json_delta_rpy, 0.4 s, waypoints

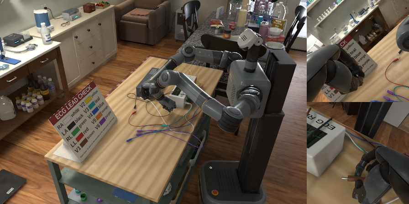R 496 -103 31, 2 -32 -95, -95 28 -11, 0, tips 16 35 107, 25 54 108, 6 45 63, -14 42 56. L 615 140 294, 16 -11 -98, -84 51 -19, 0, tips 16 -42 121, 24 -53 125, 6 -51 124, -13 -52 121. Base. Camera 532 1398 1129, 4 -82 -57, -100 -4 0

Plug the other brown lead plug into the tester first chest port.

{"right": {"position": {"x": 6.0, "y": 8.1, "z": 95.6}, "rotation": {"roll": -0.2, "pitch": -7.7, "yaw": 19.4}, "thumb": {"thumb_x": 3.5, "thumb_y": 9.3, "thumb_z": -4.4}, "index": {"index_x": -1.0, "index_y": -9.5, "index_z": -5.9}, "middle": {"middle_x": 0.0, "middle_y": 0.0, "middle_z": -0.1}, "ring": {"ring_x": 0.1, "ring_y": 0.5, "ring_z": 0.0}}, "left": {"position": {"x": -0.8, "y": 0.3, "z": 0.5}, "thumb": {"thumb_x": 0.1, "thumb_y": 1.2, "thumb_z": 0.3}, "index": {"index_x": 0.0, "index_y": 2.4, "index_z": -0.4}, "middle": {"middle_x": 0.0, "middle_y": 0.7, "middle_z": 0.2}, "ring": {"ring_x": 0.4, "ring_y": -0.1, "ring_z": 0.0}}}
